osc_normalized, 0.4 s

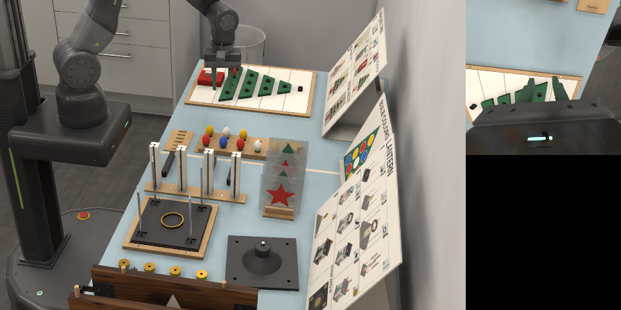R 450 180 91, 0 1 -100, -98 -20 0, 36. Base. Camera 760 -1529 1041, -13 81 -57, 98 17 2

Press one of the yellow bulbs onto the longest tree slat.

[-0.001, -0.605, -0.036, -0.008, -0.003, -0.181, 0.35, 0.000, 0.000, 0.000]
